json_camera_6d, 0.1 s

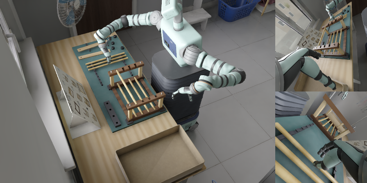R -225 -235 2060, -1 65 76, 43 69 -58, 23, tips 13 22 105, 18 57 105, 3 57 105. L 259 40 1551, -2 64 77, 97 21 -15, 81, tips 13 10 103, 18 -89 104, 3 -90 105. Base. Camera 1489, 1 -64 -76
{"right": {"position": [-0.225, -0.235, 2.060], "rotation": [0.902, -0.322, 0.287, 0.431, 0.691, -0.580], "gripper": 0.023, "thumb": [0.013, 0.022, 0.105], "index": [0.018, 0.057, 0.105], "middle": [0.003, 0.057, 0.105]}, "left": {"position": [0.259, 0.040, 1.551], "rotation": [0.256, -0.737, 0.625, 0.966, 0.208, -0.152], "gripper": 0.081, "thumb": [0.013, 0.010, 0.103], "index": [0.018, -0.089, 0.104], "middle": [0.003, -0.090, 0.105]}, "base": [0.000, 0.000, 0.000]}

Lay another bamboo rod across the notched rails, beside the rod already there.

{"right": {"position": [-0.225, -0.233, 2.062], "rotation": [0.903, -0.321, 0.285, 0.429, 0.694, -0.578], "gripper": 0.023, "thumb": [0.013, 0.022, 0.105], "index": [0.018, 0.057, 0.105], "middle": [0.003, 0.058, 0.106]}, "left": {"position": [0.259, 0.040, 1.551], "rotation": [0.256, -0.737, 0.625, 0.966, 0.207, -0.152], "gripper": 0.081, "thumb": [0.013, 0.010, 0.103], "index": [0.018, -0.089, 0.104], "middle": [0.003, -0.090, 0.105]}, "base": [0.000, 0.000, 0.000]}
